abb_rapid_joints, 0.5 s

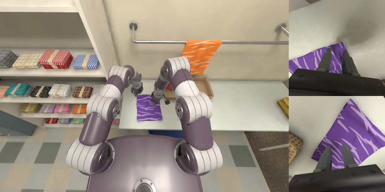R joints -13 55 17 91 6 17 -44, 458 -92 75, 0 3 -100, -78 63 2, 30. L joints -15 70 11 64 -1 34 -103, 549 57 62, 3 0 -100, 88 -48 2, 30. Torso joints 815. Base. Head 0 57. Camera 14 0 877, 54 0 -84, 0 -100 0
T_ROB_R: MoveAbsJ [-12.9,54.6,16.7,91.3,5.8,16.8,-43.7], vmax, fine, tool0;
T_ROB_R: g_MoveTo 30.3;
T_ROB_L: MoveAbsJ [-15.3,69.7,10.8,63.6,-0.7,34.3,-102.8], vmax, fine, tool0;
T_ROB_L: g_MoveTo 30.0;
Set_torso [814.6];
Set_base [0.0,0.0,0.0];
Set_head [0.1,57.4];

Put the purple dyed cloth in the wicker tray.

T_ROB_R: MoveAbsJ [-16.1,51.2,19.7,97.9,10.8,11.0,-28.5], vmax, fine, tool0;
T_ROB_L: MoveAbsJ [-15.4,69.8,10.8,63.2,-1.1,34.3,-117.9], vmax, fine, tool0;
